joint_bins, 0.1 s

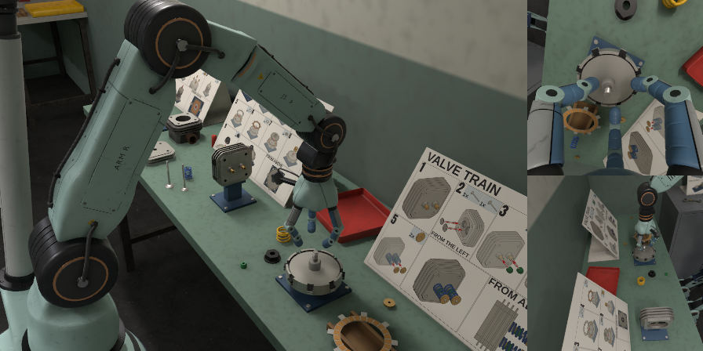R joints 2 15 108 1 47 2, 435 -16 122, 0 1 -100, 100 -8 0, 48, tips 0 -32 147, 27 16 147, -28 16 147. Torso joints 251. Base. Camera -111 -691 769, 46 73 -50, 85 -53 1

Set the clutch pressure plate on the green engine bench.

130 128 128 128 129 127 86 128 128 128 128 128 128 128 128 128 128 128 128 128
